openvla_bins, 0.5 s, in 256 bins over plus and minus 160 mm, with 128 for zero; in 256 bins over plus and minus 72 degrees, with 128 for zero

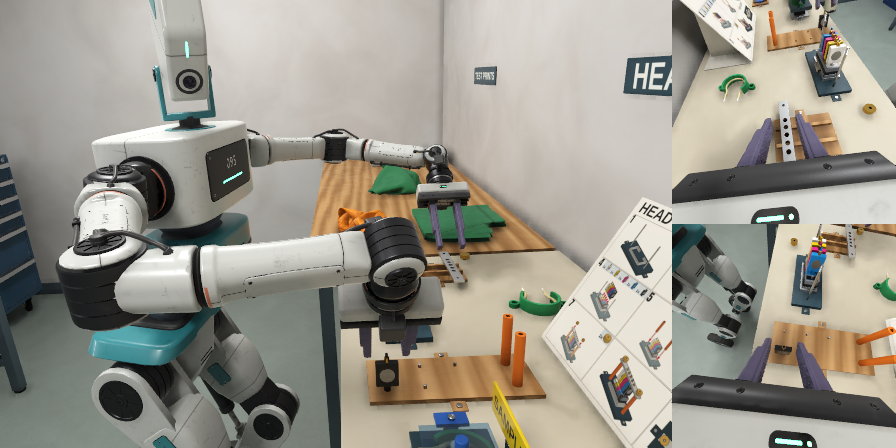R 77 187 712, 6 61 79, 100 -5 -3, 47. L 282 48 1145, 3 87 -49, -100 5 2, 44. Base. Camera 489, -6 -95 -30

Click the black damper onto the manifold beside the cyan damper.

130 156 137 128 128 128 93 128 128 128 128 128 128 87 128 128 128
